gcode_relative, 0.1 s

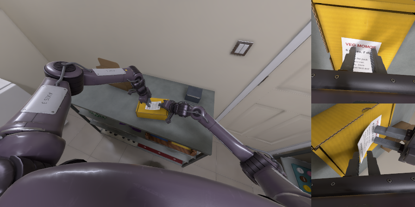R 558 44 118, 49 62 -61, -2 71 70, 15. L 582 136 91, 2 -29 -96, 100 3 1, 30. Base. Head 9 53. Camera 130 14 712, 59 10 -80, 16 -99 0

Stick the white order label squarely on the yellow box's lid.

T1 G91 G1 X-3.6 Y-11.7 Z7.0 A-0.1 B0.4 C0.4 S55.2
T2 G91 G1 X0.2 Y-2.3 Z4.1 A0.0 B0.0 C0.0 S29.9
